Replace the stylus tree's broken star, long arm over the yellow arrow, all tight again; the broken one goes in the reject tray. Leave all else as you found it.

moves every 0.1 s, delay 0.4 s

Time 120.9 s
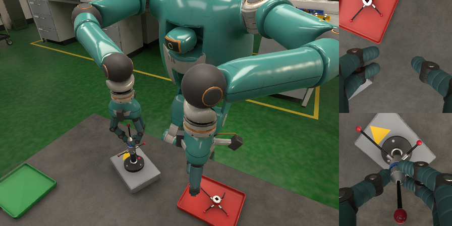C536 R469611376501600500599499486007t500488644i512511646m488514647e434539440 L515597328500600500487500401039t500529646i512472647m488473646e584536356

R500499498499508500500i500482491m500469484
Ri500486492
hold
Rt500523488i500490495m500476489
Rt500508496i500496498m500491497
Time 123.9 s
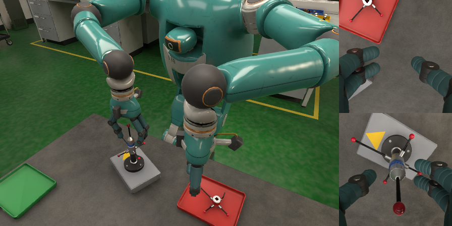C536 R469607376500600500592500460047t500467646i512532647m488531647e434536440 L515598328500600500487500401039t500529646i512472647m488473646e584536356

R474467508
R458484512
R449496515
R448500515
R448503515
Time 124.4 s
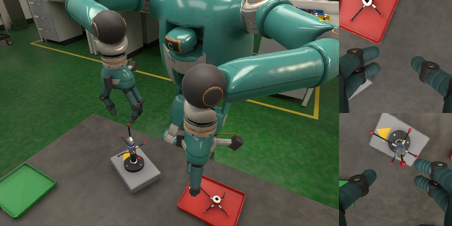C536 R464584377500600499592500461047t500467646i512532647m488532647e429524444 L515597328500600500487500401039t500529646i512472647m488473646e584536356

R450503514
R459502511
R471501508
R485501504
hold
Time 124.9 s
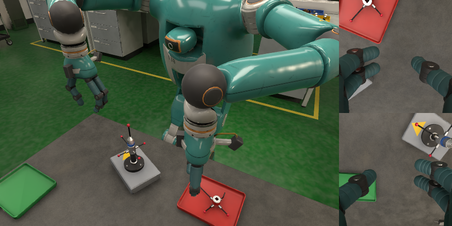C536 R436584386501600500592499461047t500467646i512532647m488532647e416524458 L515597328500600500487500401039t500529646i512472647m488473646e584536356

hold
hold
hold
hold
hold
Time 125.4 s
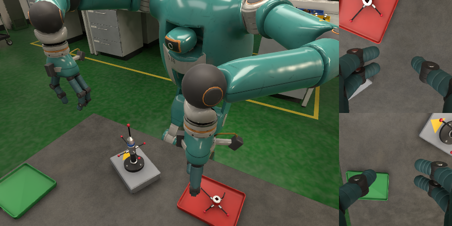C536 R428584388500600500592500461047t500467646i512532647m488532647e413525461 L515597328500600500487500401039t500529646i512472647m488473646e584536356

hold
hold
hold
hold
hold
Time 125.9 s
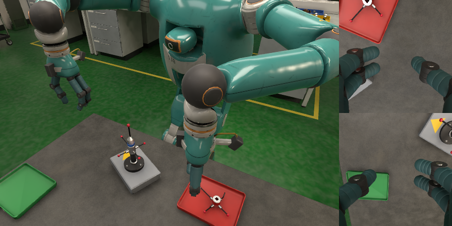C536 R428584388500600500592500461047t500467646i512532647m488532647e413525461 L515597328500600500487500401039t500529646i512472647m488473646e584536356

hold
hold
hold
hold
hold
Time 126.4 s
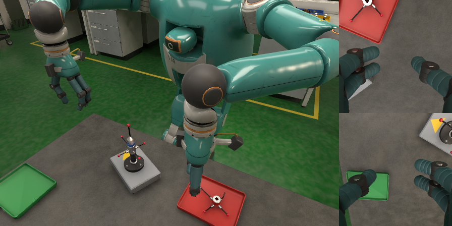C536 R428584388500600500592500461047t500467646i512532647m488532647e413525461 L515597328500600500487500401039t500529646i512472647m488473646e584536356

done
